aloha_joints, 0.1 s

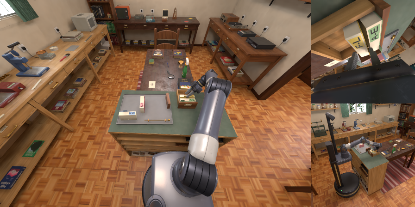R joints 22 75 33 32 98 70, 630 -101 957, -18 63 -75, -97 0 23, 37. Torso joints 578. Base. Head 1 51. Camera 18 154 1598, 62 1 -78, 2 -100 0
[0.378, 1.304, 0.579, 0.557, 1.717, 1.228, 0.34, 0.578, 0.000, 0.000, 0.000, 0.021, 0.898]

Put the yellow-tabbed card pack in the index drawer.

[0.363, 1.222, 0.626, 0.531, 1.750, 1.211, 0.34, 0.578, 0.000, 0.000, 0.000, 0.020, 0.896]
